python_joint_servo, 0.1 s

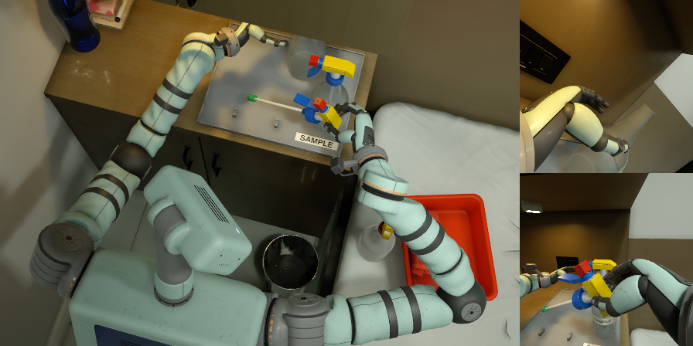R joints 57 81 10 132 99 -81 111, 529 -198 1026, 30 71 -64, 95 -22 21, 17, tips 16 27 104, 19 58 105, 4 56 103. L joints 78 12 -4 71 71 -48 69, 759 -50 937, 7 -100 -3, -100 -7 1, 60, tips 13 -3 104, 18 -76 105, 3 -75 105. Torso joints 70. Base. Camera 0 -189 2150, 33 8 -94, 26 -97 0
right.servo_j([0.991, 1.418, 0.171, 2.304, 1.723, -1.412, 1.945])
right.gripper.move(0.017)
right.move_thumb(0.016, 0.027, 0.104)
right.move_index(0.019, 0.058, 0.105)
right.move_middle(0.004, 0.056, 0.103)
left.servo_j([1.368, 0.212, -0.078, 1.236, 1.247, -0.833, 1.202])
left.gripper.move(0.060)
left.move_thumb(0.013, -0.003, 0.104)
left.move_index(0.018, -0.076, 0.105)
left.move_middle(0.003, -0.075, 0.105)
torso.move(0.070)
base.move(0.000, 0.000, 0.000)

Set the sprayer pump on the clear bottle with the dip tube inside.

right.servo_j([0.987, 1.415, 0.171, 2.305, 1.719, -1.411, 1.944])
right.gripper.move(0.002)
right.move_thumb(0.017, 0.056, 0.090)
right.move_index(0.018, 0.042, 0.100)
right.move_middle(0.004, 0.043, 0.097)
left.servo_j([1.396, 0.209, -0.138, 1.199, 1.222, -0.769, 1.219])
left.move_index(0.018, -0.075, 0.105)
left.move_middle(0.003, -0.076, 0.105)
